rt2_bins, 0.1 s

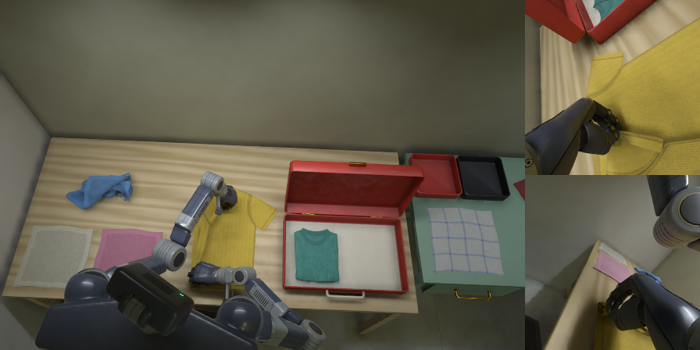R 256 3 811, -5 39 -92, 5 92 39, 0, tips 15 47 121, 20 59 125, 5 56 125, -13 53 122, -27 55 109. L 581 -26 820, -6 40 -91, -33 86 40, 0, tips 18 -47 122, 27 -56 126, 4 -52 124, -12 -49 122, -28 -50 109. Base. Camera -91 -271 2450, 46 6 -89, 17 -99 3

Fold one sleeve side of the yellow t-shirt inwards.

0 128 127 127 130 129 128 255 128 128 128 128 128 128 128 128 128 128 128 128 128 128 128 129 126 124 129 127 128 255 128 128 128 128 128 128 128 128 128 128 128 128 128 128 128 128 128 128
